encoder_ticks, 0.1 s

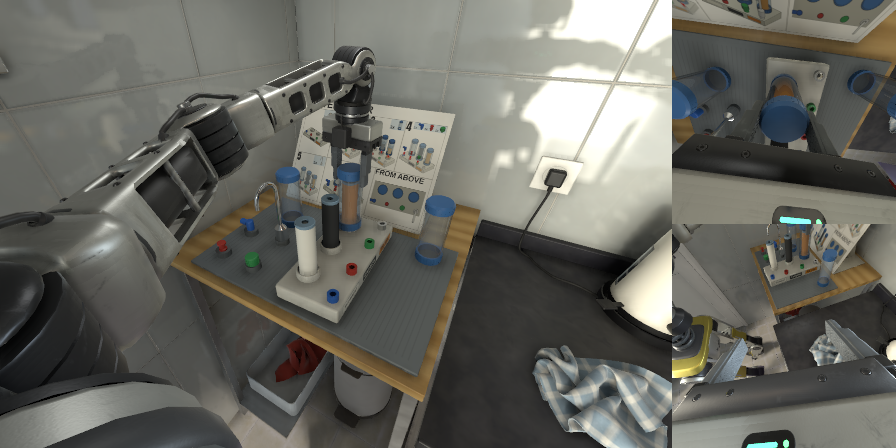R joints 61 60 -25 108 -56 90 -40, 386 -192 1177, 5 80 -59, 100 0 8, 110. L joints 90 45 -73 54 -100 103 13, 554 399 1034, 0 0 -100, 9 -100 0, 56. Torso joints 419. Base. Head 41 35. Camera 106 57 1309, 62 53 -58, 65 -76 0
2738,2734,1769,3275,1409,3068,1597,110,3074,2561,1212,2664,914,3225,2198,56,419,0,0,2048,2509,2450

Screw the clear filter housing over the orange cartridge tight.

2738,2733,1768,3274,1408,3068,1597,110,3080,2557,1201,2654,919,3221,1873,50,419,0,0,2048,2509,2450
